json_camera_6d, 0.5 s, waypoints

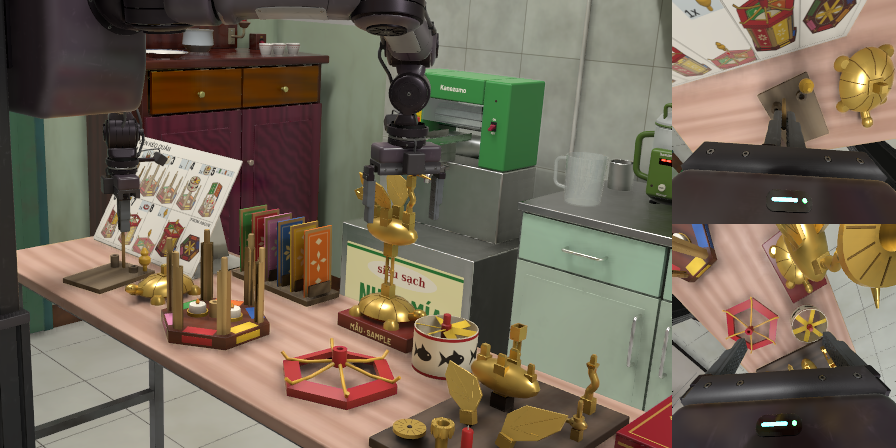R 113 -17 1459, -5 96 26, 94 -5 33, 110. L -469 3 1887, -4 96 27, 46 26 -85, 7. Base. Camera 1392, 4 -96 -26
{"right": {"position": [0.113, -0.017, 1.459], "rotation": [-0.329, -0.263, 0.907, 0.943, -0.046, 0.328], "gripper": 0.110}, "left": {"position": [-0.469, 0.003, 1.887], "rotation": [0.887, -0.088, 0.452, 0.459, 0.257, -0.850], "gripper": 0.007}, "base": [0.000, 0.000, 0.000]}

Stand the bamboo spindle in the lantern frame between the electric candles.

{"right": {"position": [0.113, -0.017, 1.459], "rotation": [-0.329, -0.263, 0.907, 0.943, -0.047, 0.328], "gripper": 0.110}, "left": {"position": [-0.468, -0.024, 1.879], "rotation": [0.887, -0.090, 0.452, 0.459, 0.258, -0.850], "gripper": 0.000}, "base": [0.000, 0.000, 0.000]}
